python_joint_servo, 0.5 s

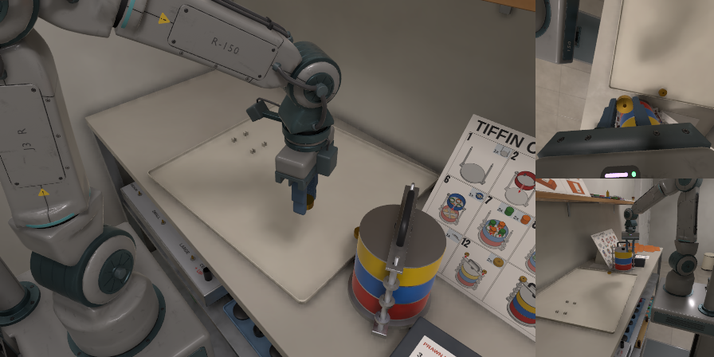R joints -27 -1 -47 123 0 58 -132, 388 -118 207, 0 1 -100, 92 38 1, 27. Torso joints 515. Base. Camera 55 -482 668, 45 62 -64, 79 -62 -5
arm.servo_j([-0.471, -0.016, -0.817, 2.149, -0.001, 1.008, -2.307])
arm.gripper.move(0.027)
torso.move(0.515)
base.move(0.000, 0.000, 0.000)

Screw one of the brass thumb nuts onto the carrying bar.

arm.servo_j([-0.246, 0.196, -1.013, 1.865, 0.183, 1.184, -2.791])
arm.gripper.move(0.022)
